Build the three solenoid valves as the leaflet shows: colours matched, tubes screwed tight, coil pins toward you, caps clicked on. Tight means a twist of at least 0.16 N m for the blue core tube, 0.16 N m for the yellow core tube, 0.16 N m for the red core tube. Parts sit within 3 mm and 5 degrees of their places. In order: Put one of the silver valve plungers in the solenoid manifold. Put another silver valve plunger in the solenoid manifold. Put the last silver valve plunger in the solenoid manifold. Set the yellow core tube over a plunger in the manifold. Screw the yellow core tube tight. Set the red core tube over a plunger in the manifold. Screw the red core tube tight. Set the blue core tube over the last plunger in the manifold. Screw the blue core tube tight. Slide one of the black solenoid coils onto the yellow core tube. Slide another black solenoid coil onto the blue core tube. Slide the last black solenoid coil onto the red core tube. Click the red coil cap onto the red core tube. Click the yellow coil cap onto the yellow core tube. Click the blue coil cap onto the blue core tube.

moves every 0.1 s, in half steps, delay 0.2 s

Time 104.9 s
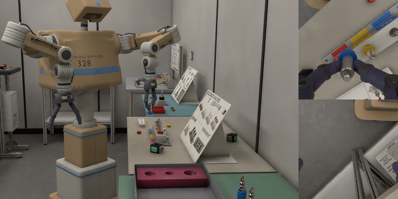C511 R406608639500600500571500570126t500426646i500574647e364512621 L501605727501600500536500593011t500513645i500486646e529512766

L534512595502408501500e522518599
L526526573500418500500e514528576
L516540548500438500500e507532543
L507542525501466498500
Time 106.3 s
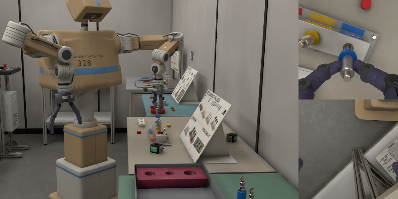C511 R406608639500600500571500570126t500426646i500574647e364512621 L510616750500600500458500591011t500513645i500486646e534521789

L497496500
hold
hold
L497500503500490500500
L499504504498480499500
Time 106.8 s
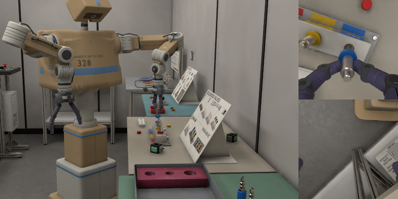C511 R406608639500600500571500570126t500426646i500574647e364512621 L510616749500600500458500591011t500513645i500486646e534521789

L499506504498476499500
L498508506498476499500
L497516503
L497524503500494500500
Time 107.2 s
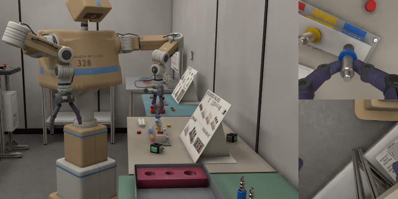C511 R406608639500600500571500570126t500426646i500574647e364512621 L510618750501600499446501584011t500513645i500486646e534523789

L499528502
L499530502
L499528502
L499524502
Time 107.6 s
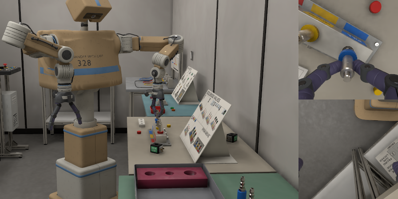C511 R406608639500600500571500570126t500426646i500574647e364512621 L510624750501600500442501581011t500513645i500486646e534527788

L497514503
hold
hold
hold
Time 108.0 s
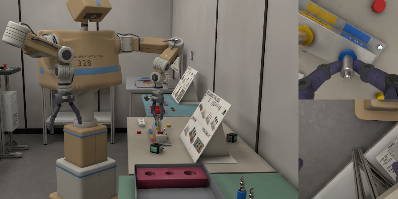C511 R406608639500600500571500570126t500426646i500574647e364512621 L510628750501600499442501581011t500513645i500486646e534529788

L499500502500548500500t500472484i500541474
L499500502500596500500t500470482i500543471e500496497
L499500502500618500500i500544470
L499500502500620500500e500490494
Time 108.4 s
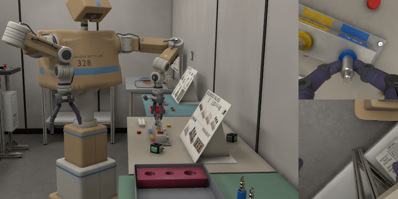C511 R406608639500600500571500570126t500426646i500574647e364512621 L510628750501600499471501596010t500513645i500486646e534529788

L499500502500620500500t500470482
L497500500500622500500
L497500500500622500500
L496500502500624500500
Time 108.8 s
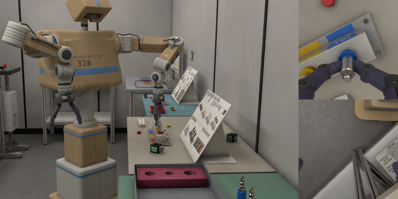C511 R406608639500600500571500570126t500426646i500574647e364512621 L510628750500600499552501585010t500513645i500486646e534528788

L496500502502622501500
L496500502502622501500
L496500502500620500500
L496500502500622500500
